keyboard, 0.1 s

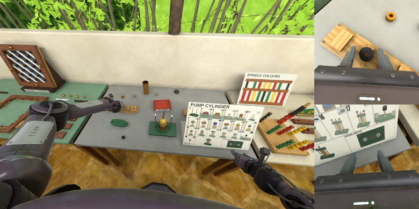R 451 612 189, 25 71 66, 94 0 -35, 50. L -343 678 595, -29 71 64, 91 0 42, 50. Base. Camera 710, 0 74 67, 100 0 0

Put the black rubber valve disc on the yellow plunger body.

L> x25
